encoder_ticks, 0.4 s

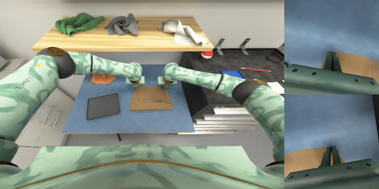R joints 67 31 -85 87 76 -84 86, 531 -152 835, 26 0 -96, 0 -100 0, 7. L joints 88 9 -118 76 89 -65 97, 533 41 835, 26 0 -97, 0 -100 0, 2. Torso joints 360. Base. Head 0 58. Camera 127 0 1382, 53 0 -85, 0 -100 0
2809,2397,1075,3041,2914,1091,3023,7,3047,2146,703,2911,3064,1306,3146,2,360,0,0,2048,2047,2708

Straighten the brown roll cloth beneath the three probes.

2811,2433,1072,3132,2890,1066,3087,6,3078,2172,692,3010,3016,1295,3238,5,360,0,0,2048,2047,2708
